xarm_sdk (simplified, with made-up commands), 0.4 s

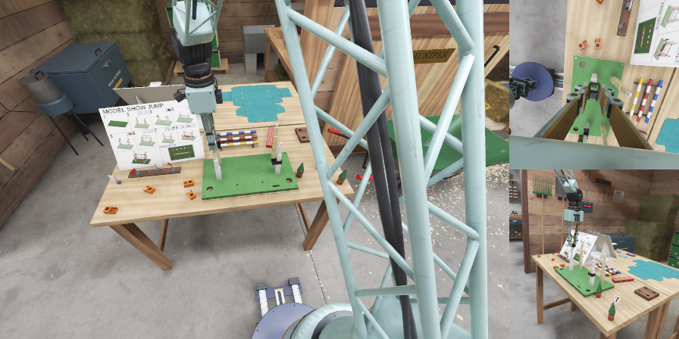R 650 400 244, 0 0 -100, 98 18 0, 25. Base. Camera 58 213 754, 66 3 -75, 4 -100 0
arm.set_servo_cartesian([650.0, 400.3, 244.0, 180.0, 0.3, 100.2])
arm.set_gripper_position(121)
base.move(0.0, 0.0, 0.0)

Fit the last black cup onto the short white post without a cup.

arm.set_servo_cartesian([649.1, 399.0, 235.2, 180.0, 0.2, 99.2])
arm.set_gripper_position(79)
